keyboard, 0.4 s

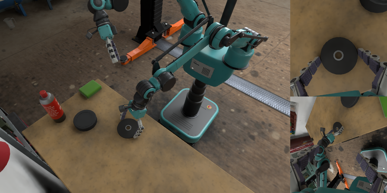R -127 568 659, 32 78 -55, -5 59 81, 116. L -76 823 446, -33 91 -23, -58 0 81, 116. Camera 829, 1 78 62, 100 -1 0

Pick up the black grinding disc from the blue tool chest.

L> a4 s3
